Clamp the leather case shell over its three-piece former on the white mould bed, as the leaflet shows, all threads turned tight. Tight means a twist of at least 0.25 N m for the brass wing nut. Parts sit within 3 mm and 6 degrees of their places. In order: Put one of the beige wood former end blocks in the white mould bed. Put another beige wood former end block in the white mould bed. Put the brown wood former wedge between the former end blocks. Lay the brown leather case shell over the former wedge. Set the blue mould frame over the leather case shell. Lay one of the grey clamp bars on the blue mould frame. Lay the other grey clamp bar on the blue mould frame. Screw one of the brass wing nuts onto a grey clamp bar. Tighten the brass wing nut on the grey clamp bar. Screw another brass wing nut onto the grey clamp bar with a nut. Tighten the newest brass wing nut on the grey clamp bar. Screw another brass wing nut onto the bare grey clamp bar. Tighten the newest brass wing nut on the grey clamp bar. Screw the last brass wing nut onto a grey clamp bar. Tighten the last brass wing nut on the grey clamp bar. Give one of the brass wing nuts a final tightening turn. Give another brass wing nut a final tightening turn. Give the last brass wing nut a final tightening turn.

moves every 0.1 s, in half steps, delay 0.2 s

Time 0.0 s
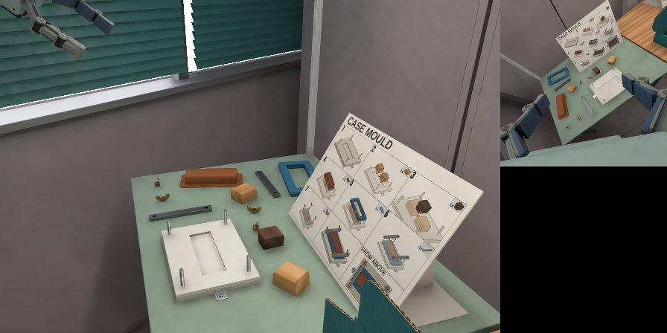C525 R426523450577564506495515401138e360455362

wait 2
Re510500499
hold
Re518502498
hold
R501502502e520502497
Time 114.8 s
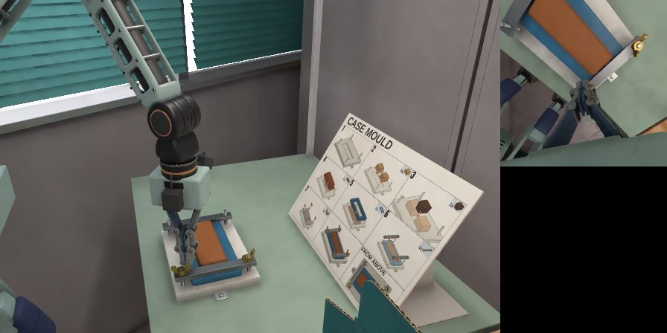C525 R469619410500600500598500478000e419480434

R464500449
R444500479
R436502509
R441502531
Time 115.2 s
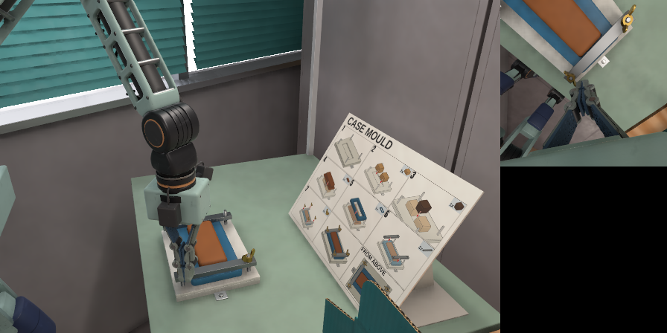C525 R465619400501600501598500478000e421478428

R473500551
R503500564
R535500553
R556500527
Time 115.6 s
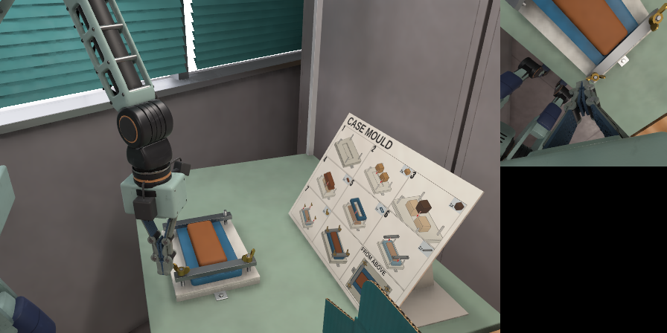C525 R457619409501600500598499478000e413475431

R565500493
R561500469
R532500447
R499500437
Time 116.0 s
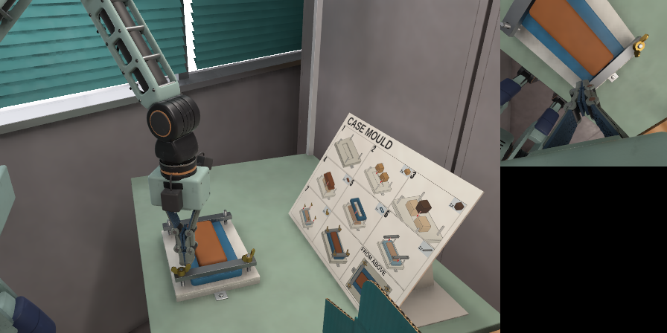C525 R469619410500600500598500478000e419480433

R467500448
R446500472
R435502501e472478497
R440502527
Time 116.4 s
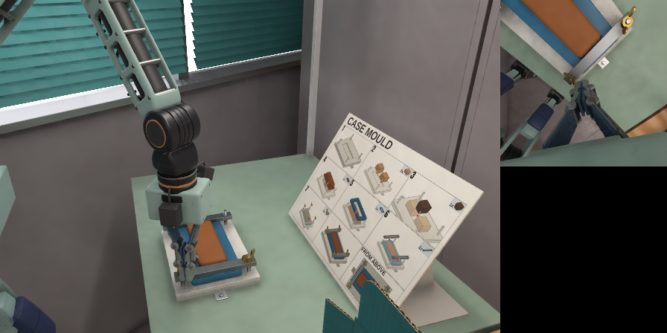C525 R466619400501600501598500478000e421478428

R467500552
R501500563
R533500552
R553500531
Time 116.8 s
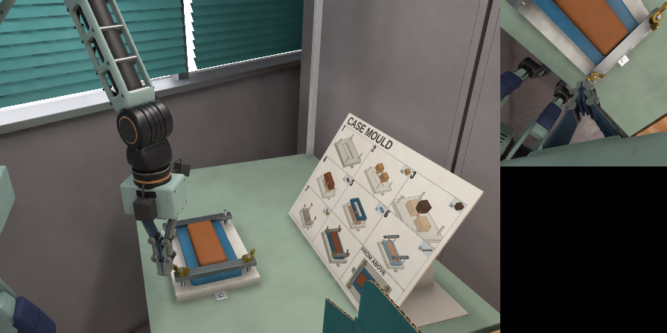C525 R457619407501600500598499478000e415474429

R566500501
R562500477
R534500452
R501500442
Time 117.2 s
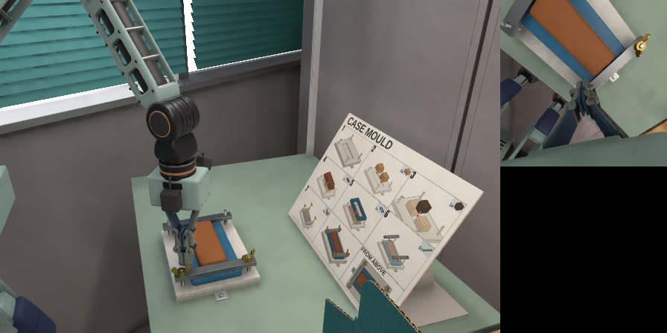C525 R467619412500600500598500478000e417479435

R492496458
R495492480
R499480498
R498472501
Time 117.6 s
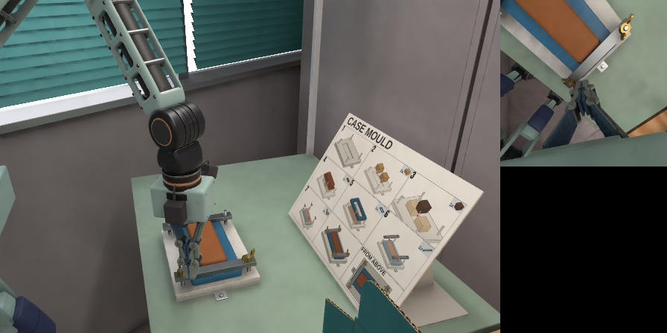C525 R469619403500600501598500478000e421480429

R498478501
hold
hold
hold
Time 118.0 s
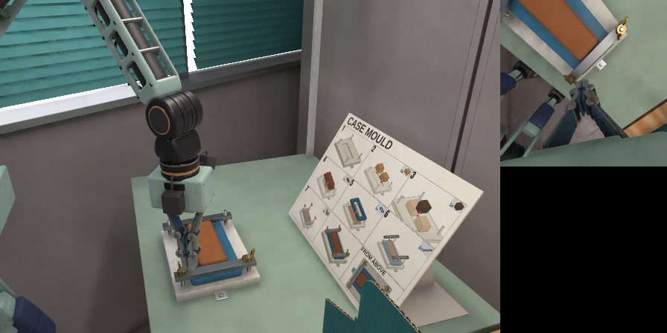C525 R469614403500600500598500478000e418477429

R494482515504502499540
R487468536508502497540
R475474562512502498540
R465490584514504497540
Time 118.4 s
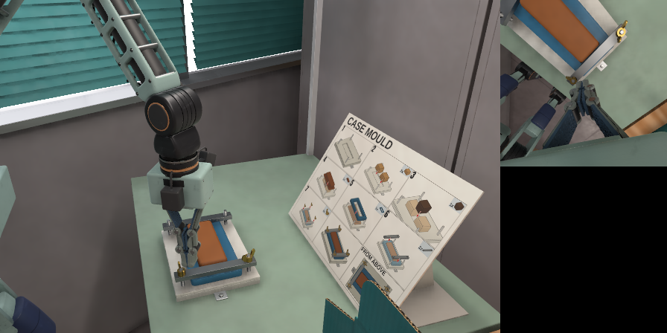C525 R468612405501600502597499477000e416476429

R463500597516504497540
R460506600518504496540
R461508602518504496540e475488502
R460508600518504496500e478490503
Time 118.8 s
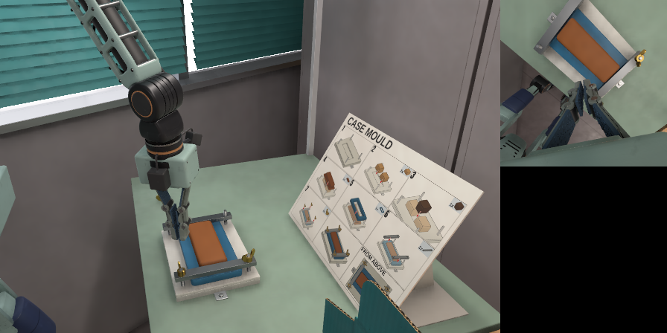C525 R461610423504599512597499475009e408470428

R460508600518502496500
R460506600518504496500
R461506602520504495500
R461506602520504495500
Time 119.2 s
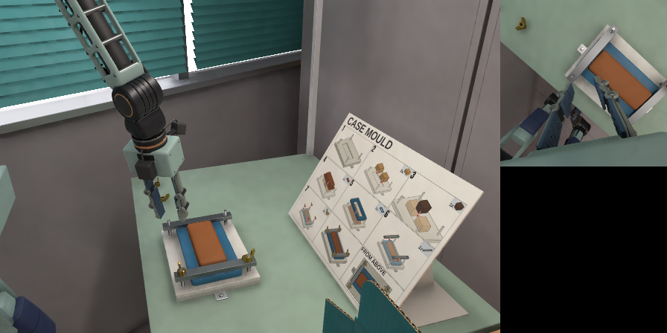C525 R452612445508597525596499472044e403468429

R461508602518504496500e491506518
R461506602517504494500e486510532
R459508603519504494500e481514544
R462506600519504494500e472518554
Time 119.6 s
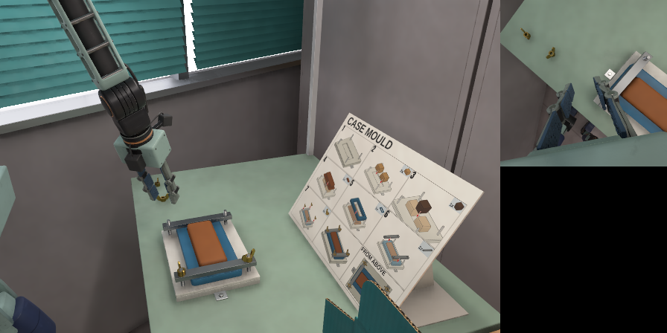C525 R442614471513592538595500468044e400468432

R463506602517502494500e464522561
R463506602517504494500
R461508602519504494500
R464510599519504494500
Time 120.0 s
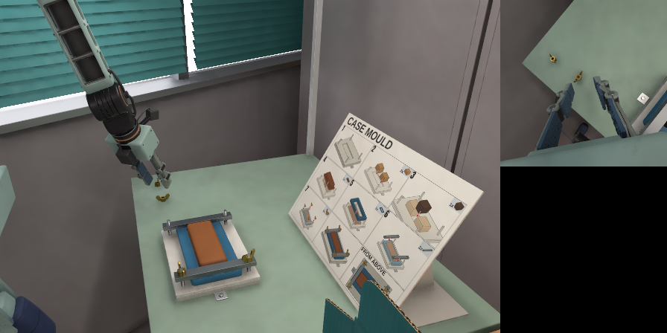C525 R434615493518586548594500465044e392473445

R467514589515504495500
R473518577513502495500
R483522556509502497500
R495526535
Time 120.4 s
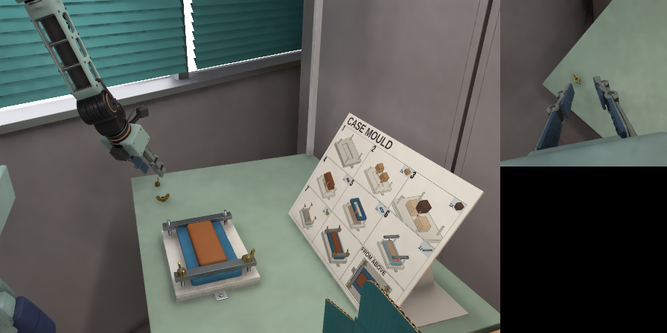C525 R427618510522580556593500463044e385478455

R499518515502500499500
R499506504
hold
hold
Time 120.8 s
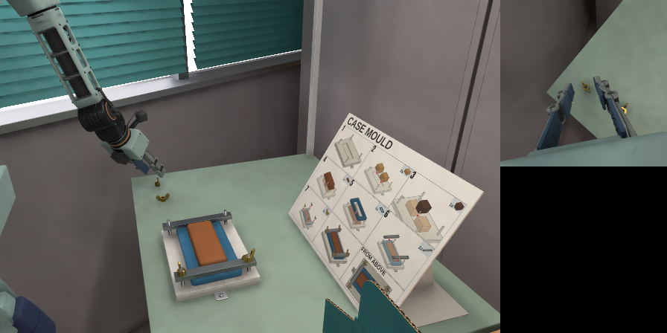C525 R426622517523578558593500463044e381485462

R502516506
R503530509
R506536511
R506532511
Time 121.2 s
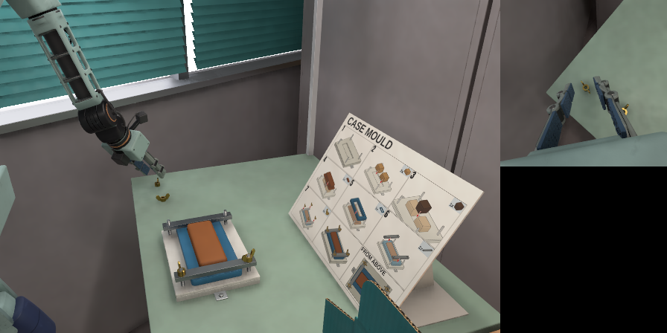C525 R426624517523578558593500463044e381486463

R503528508
R502520506
R501510502
hold
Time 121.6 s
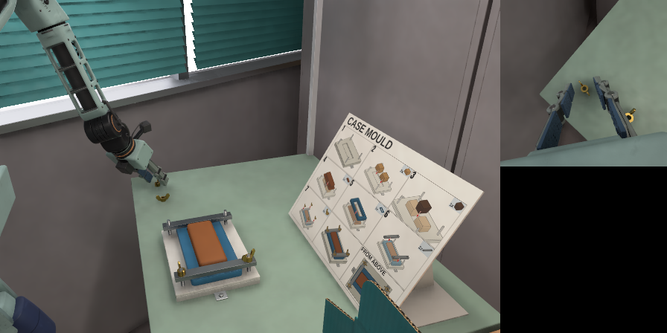C525 R427631519523578558593500463044e382493468

R500500500
hold
R500500500499500498460
R500500500499500498460
R500500500500500500460
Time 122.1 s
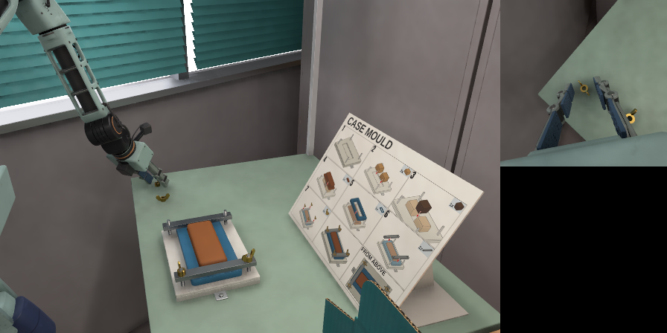C525 R427632519524578558593500463044e382494469

R500500500500500500462
hold
hold
hold
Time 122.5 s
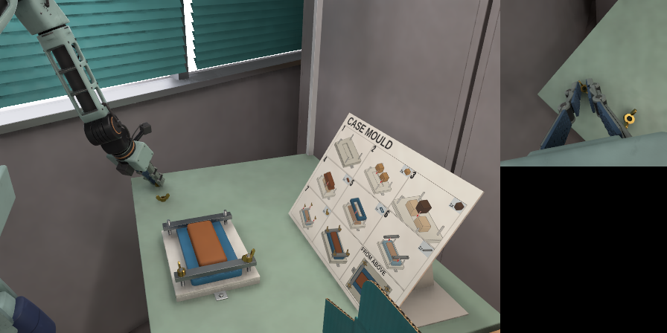C525 R427632519524578558593499463014e382494469

hold
R500496500
R502472499
R506446492500502500500
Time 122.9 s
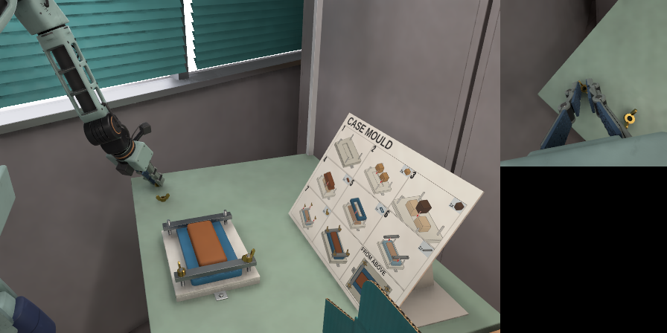C525 R427632519524578558593499463014e381494469

R520434472501512502500
R536436452501524502500
R551452434500532500500
R560470422500534500500
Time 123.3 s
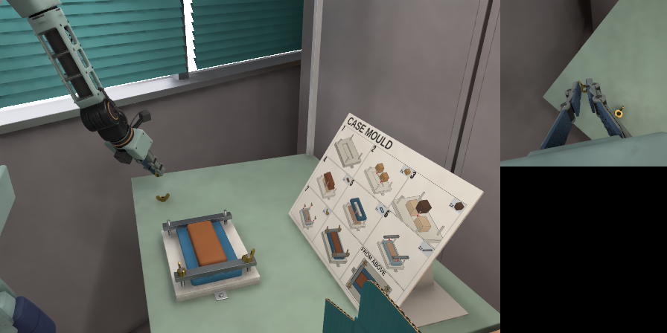C525 R432618514529578556589500454014e381483460

R566482416500536500500
R566488416500536500500
R566488414499536498500e514490485
R564488417499534498500e516490484
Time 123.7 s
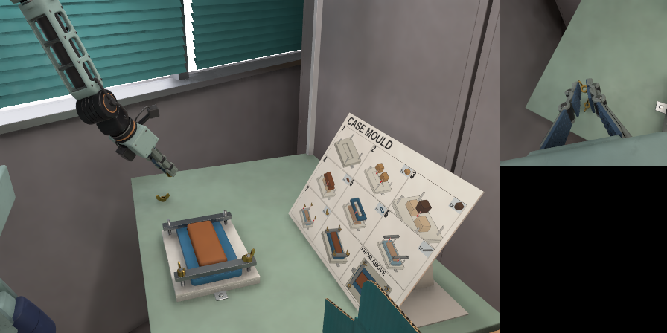C525 R443614498540578548576501435014e381479456

R566488416500534500500
R566490414500534500500
R566490414500536500500
R564492417498536501500
